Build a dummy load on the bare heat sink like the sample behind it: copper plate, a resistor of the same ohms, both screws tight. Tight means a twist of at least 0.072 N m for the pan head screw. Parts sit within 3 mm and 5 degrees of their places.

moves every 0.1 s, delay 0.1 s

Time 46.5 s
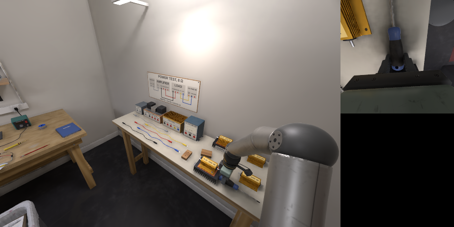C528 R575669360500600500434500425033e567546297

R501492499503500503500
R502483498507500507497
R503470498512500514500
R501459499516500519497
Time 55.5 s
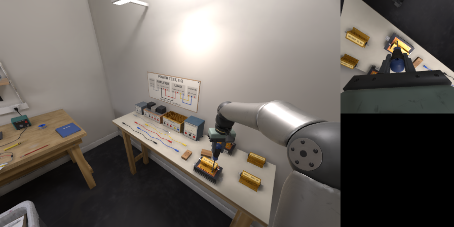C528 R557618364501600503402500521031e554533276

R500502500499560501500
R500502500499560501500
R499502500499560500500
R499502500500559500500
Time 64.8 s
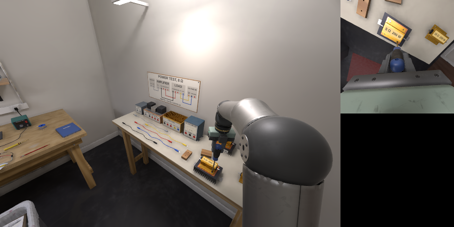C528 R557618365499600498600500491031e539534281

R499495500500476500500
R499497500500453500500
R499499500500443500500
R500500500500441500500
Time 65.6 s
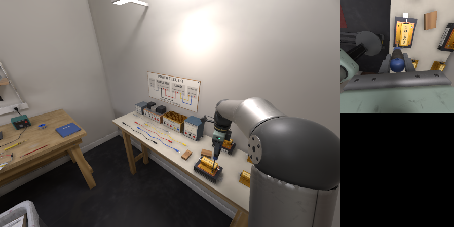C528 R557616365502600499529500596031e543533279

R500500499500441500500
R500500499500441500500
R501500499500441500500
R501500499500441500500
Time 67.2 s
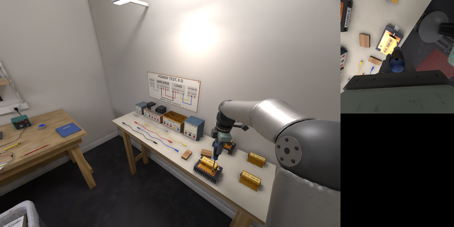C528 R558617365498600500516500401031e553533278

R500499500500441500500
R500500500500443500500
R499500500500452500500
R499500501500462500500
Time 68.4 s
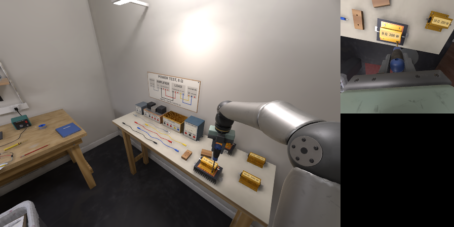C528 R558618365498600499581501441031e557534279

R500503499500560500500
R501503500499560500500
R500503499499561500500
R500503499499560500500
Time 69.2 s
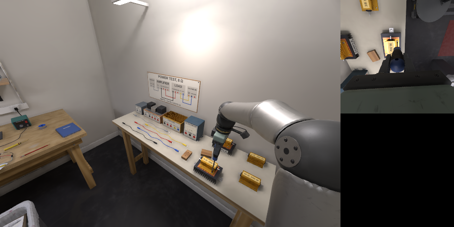C528 R558618365498600502425500434031e550533277

R499503499499560500500
R499503499499560500500
R500503500499561500500
R500503500499561501500
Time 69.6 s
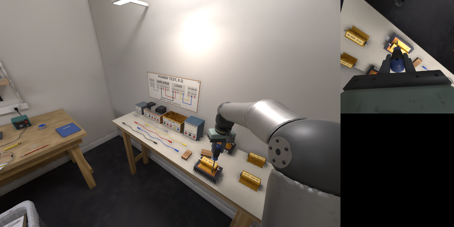C528 R557618364501600503402500518031e547532277

R500503500499560501500
R499503500499560500500
R499503500499560500500
R499503500499560500500
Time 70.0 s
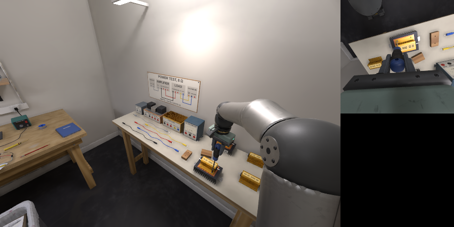C528 R557618365502600501453500588031e544533278

R500503500499561501500
R500503500500560501500
R500503500500560500500
R500503501499560500500
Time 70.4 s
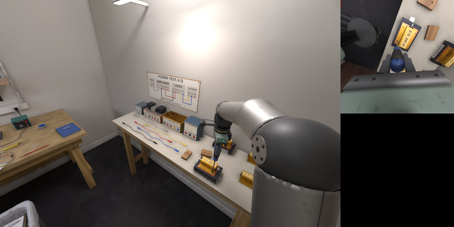C528 R557618365502600500529500596031e543533279

R500503501499560501500
R500503500500560500500
R500503500500560500500
R501503500500551500500
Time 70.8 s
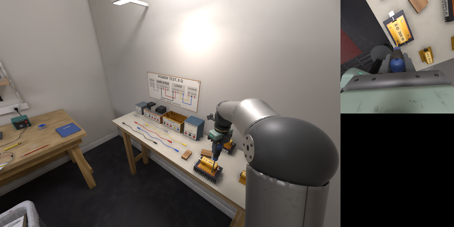C528 R557618365501600498596500526031e540534281

R501503500500528500500
R500503500500509500500
R500503500500502500500
hold
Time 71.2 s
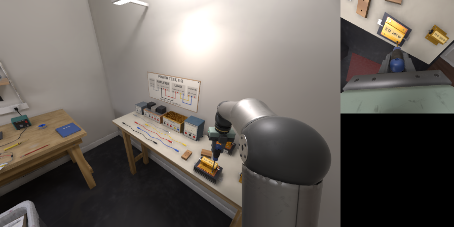C528 R557618365500600498600500491031e539534281

R500501500
R500497500
R500495500500491500500
R499496500500468500500
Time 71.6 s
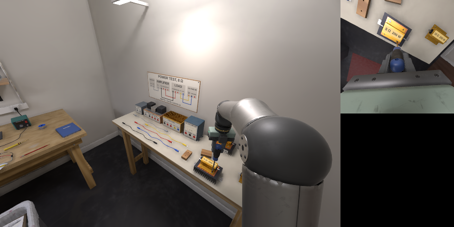C528 R557617365500600498600500496031e539534281

R499498500500449500500
R499499500500442500500
R500500500500441500500
R500500500500441500500
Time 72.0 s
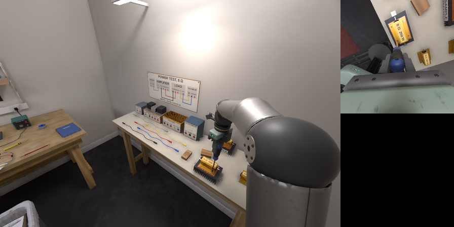C528 R557617365501600499578500563031e541533280

R500500499500441500500
R499499498500441500500
R500499499500441500500
R500500499500441500500
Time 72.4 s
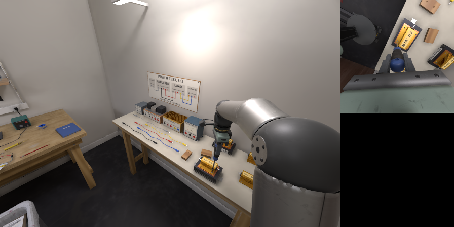C528 R557617364502600500488500599031e543533278

R500501499500441500500
R500500499500441500500
R501499500500441500500
R502500500500441500500
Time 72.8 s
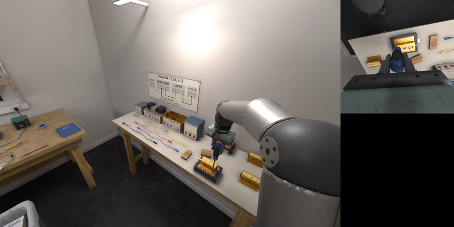C528 R557617364501600502415500553031e546532277

R501500500500441500500
R501500500500441499500
R501500500500441499500
R500500500500441500500
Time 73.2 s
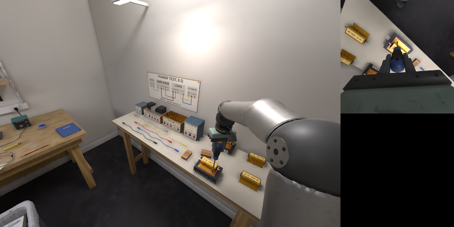C528 R558617364500600502406500467031e548532277

R500500500500441500500
R501500501500440500500
R501500501500440500500
R500500501500441500500
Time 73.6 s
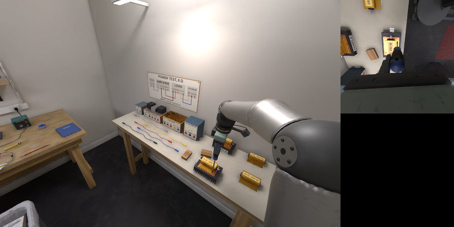C528 R558617364498600501468500405031e551533277

R500499501500441500500
R500499501500441500500
R500500501500441500500
R499500500500441500500
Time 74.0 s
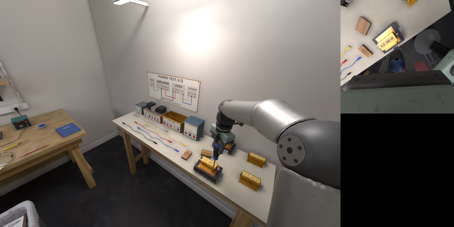C528 R558617365498600499544500410031e553533278

R499500500500445500500
R499500500500455500500
R500500500500463500500
R500500500500467500500e512502499
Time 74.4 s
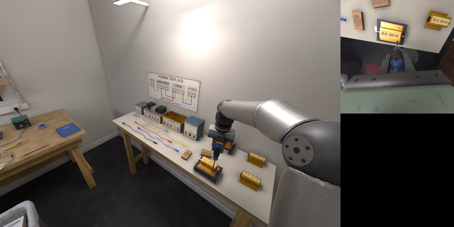C528 R557617365500600498594500465031e556534279

R500503500500478500500
R500507500500493501500
R499506500500518501500
R501503500500544500500
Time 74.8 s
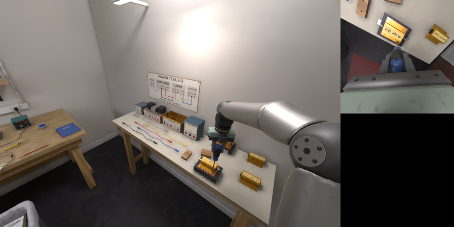C528 R557618365500600498599500487031e559535279

R501503500500557500500
R500503500500560500500
R501503499500560500500
R501503499499560500500
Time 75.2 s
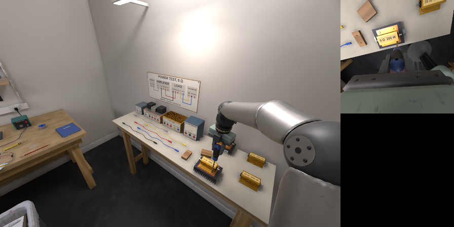C528 R558618365498600499557501418031e556534279

R500503499499561500500
R500503499499561499500
R500503499499560499500
R500503499499560500500
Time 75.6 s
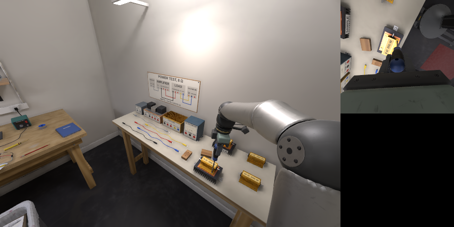C528 R558618365498600501461500408031e552533278

R500503499499561500500
R500503499499560500500
R500503499499560500500
R499503499499561500500
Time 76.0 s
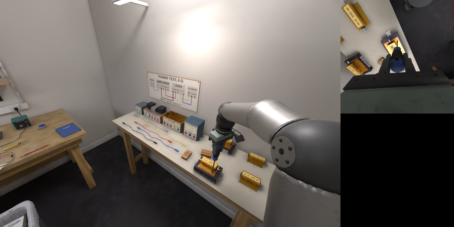C528 R557618364499600503404500473031e549532277

R499503499499560500500
R499503500499560500500
R499503500499560501500
R499503500499561501500
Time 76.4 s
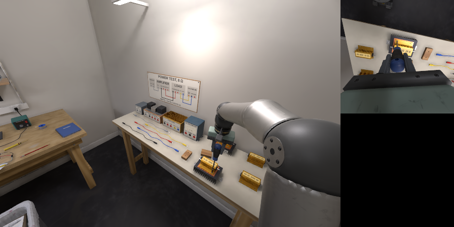C528 R557618364501600502413500549031e546532277

R499503500499561501500
R499503500499560501500
R500503500499560501500
R500503500499561501500
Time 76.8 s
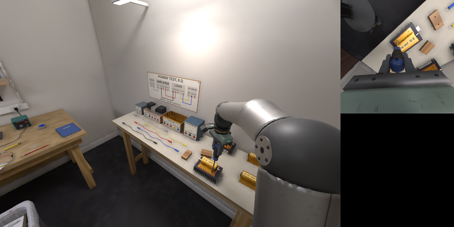C528 R557618365502600501495500600031e543533279

R499503501499561500500
R499503501499560500500
R500503500500560500500e498502503
R501503500500560500500
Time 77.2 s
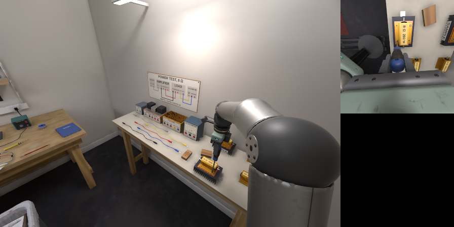C528 R557618365502600499575500566031e541533280

R501503500500560501500
R501503500500559500500
R500503500500541500500
R500503500500517500500
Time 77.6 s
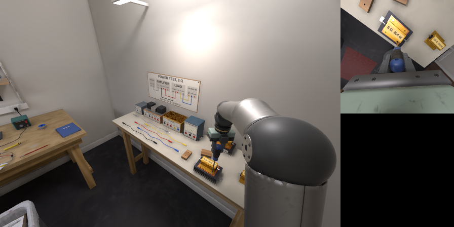C528 R557618365500600499600500494031e540534281

hold
hold
R500499500
R500495500500497500500
R500495500500476500500
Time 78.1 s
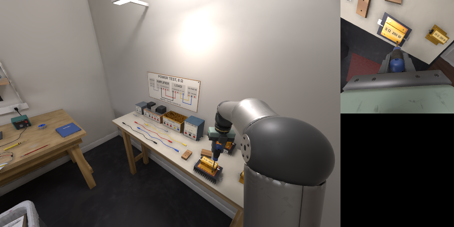C528 R557618365500600498600500492031e540533281

R499497500500453500500
R499499500500443500500
R499500500500441500500
R500500500500441500500
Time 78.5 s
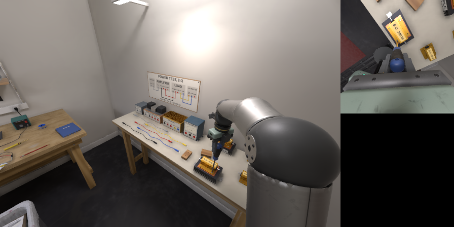C528 R557617365501600498582500557031e542533280

R500500499500441500500
R500499499500441500500
R500499499500441500500
R500500499500441500500
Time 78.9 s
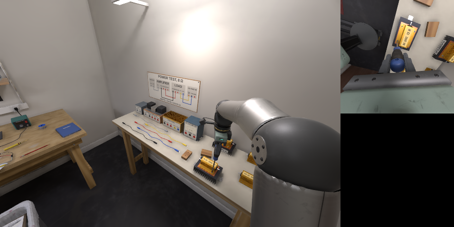C528 R557617365502600500506500600031e544533278

R500500499500441500500
R500500499500441500500
R501500499500441500500
R501500500500441500500
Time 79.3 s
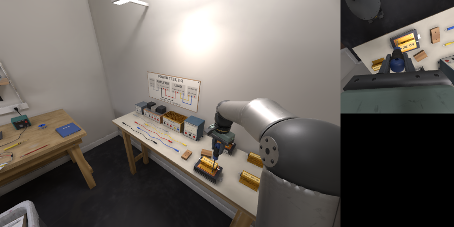C528 R557617364501600501426500567031e546532277

R501500500500441500500
R500500500500441500500
R501500500500441500500
R501500500500441500500
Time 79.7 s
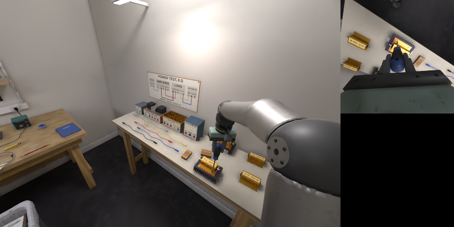C528 R557617364500600502401500484031e548532277

R501500500500441500500
R500500501500441499500
R500500501500441499500
R500500501500441500500
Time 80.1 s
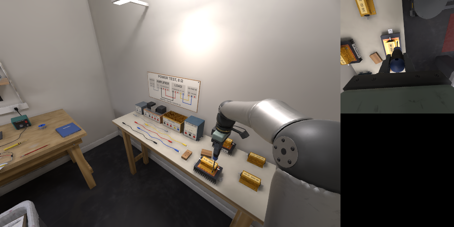C528 R558617364499600501451500413031e551533277

R501499501500441501500
R501499501500441500500
R500500501500441500500
R499500500500441500500
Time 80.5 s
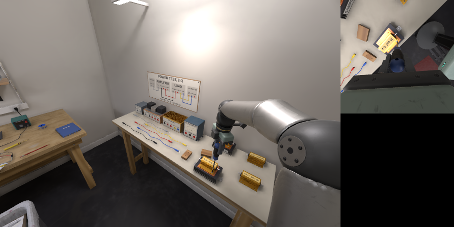C528 R558617365499600499538500407031e554534278

R500500500500442500500
R499500500500451500500
R499500501500460500500
R499500500500465501500
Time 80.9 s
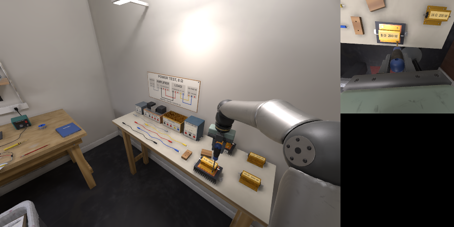C528 R557617365500600498593500462031e557534279

R500502500500475500500e511502500
R500506500500489500500
R501507500500513500500
R501504500500540500500
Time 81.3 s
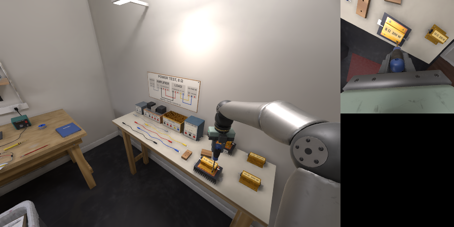C528 R557618365499600498599500488031e559535279

R501503500500555500500
R501503499500559500500
R500503499500560499500
R500503499500560499500
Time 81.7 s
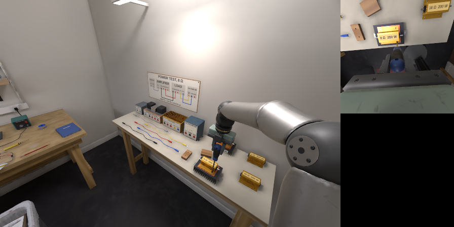C528 R558618365498600499561501421031e556534279

R501503500499561500500
R501503499499561500500
R500503499499560500500
R500503499500560499500
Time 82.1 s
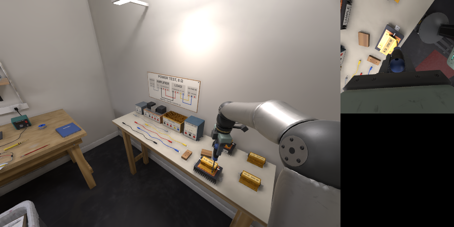C528 R558618365498600501476500403031e552533278

R500503499499561500500
R500503499499561500500
R500503499499560500500
R499503499499560500500
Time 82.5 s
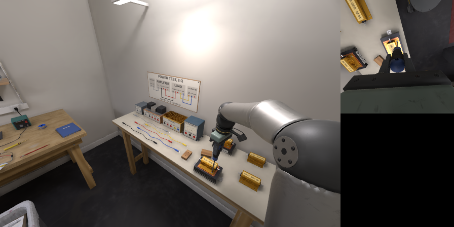C528 R557618364499600502409500459031e549532277

R499503499499560500500
R499503500499560500500
R500503500499561500500
R500503500499561501500
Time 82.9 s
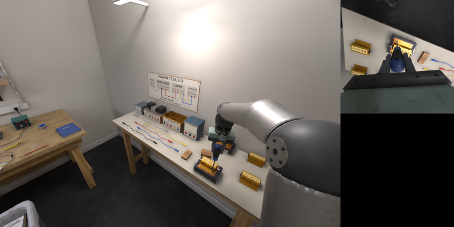C528 R557618365501600502411500545031e546532278

R500503500499560501500
R499503500499560500500
R499503500499561500500
R500503500499561500500
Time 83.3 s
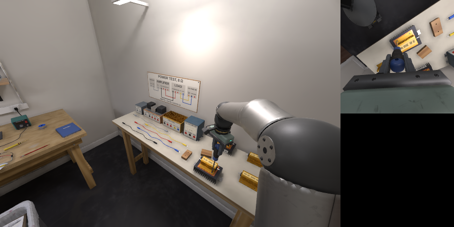C528 R557618365502600501480500598031e544533279

R500503500499560501500
R500503500500560500500
R500503500500560500500
R500503501499561501500
